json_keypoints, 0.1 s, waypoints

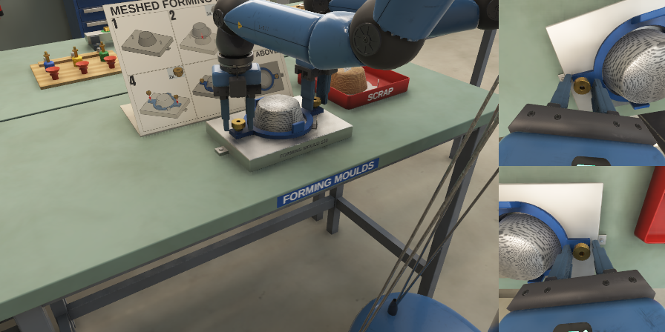R 421 -108 59, 0 0 -100, -32 -95 0, 39. L 520 71 60, 0 0 -100, -81 -58 0, 39. Base. Camera 87 752 478, 43 -72 -55, -86 -50 -2
{"right": {"points": [420.5, -108.0, 179.0, 430.1, -79.7, 59.1, 411.0, -135.7, 59.0]}, "left": {"points": [520.1, 71.3, 179.8, 496.1, 53.8, 59.9, 544.4, 88.3, 59.8]}, "base": [0.0, 0.0, 0.000]}

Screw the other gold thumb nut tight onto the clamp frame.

{"right": {"points": [420.6, -107.8, 179.2, 425.6, -98.8, 59.3, 415.6, -116.3, 59.2]}, "left": {"points": [519.9, 71.3, 179.8, 510.6, 66.8, 59.8, 529.2, 75.3, 59.7]}, "base": [0.5, 0.3, 0.000]}
